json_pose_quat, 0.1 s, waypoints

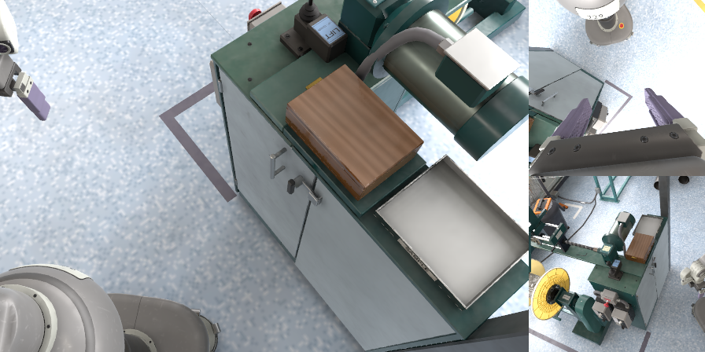R 373 22 665, 0 0 -100, 0 100 0, 94. Camera 31 -438 1316, 38 5 -92, 12 -99 0
{"arm": {"position": [0.373, 0.022, 0.665], "rotation": [0.000, 0.000, 1.000, 0.000], "gripper": 0.094}}

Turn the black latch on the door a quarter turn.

{"arm": {"position": [0.415, -0.058, 0.603], "rotation": [0.100, 0.050, 0.993, -0.040], "gripper": 0.044}}
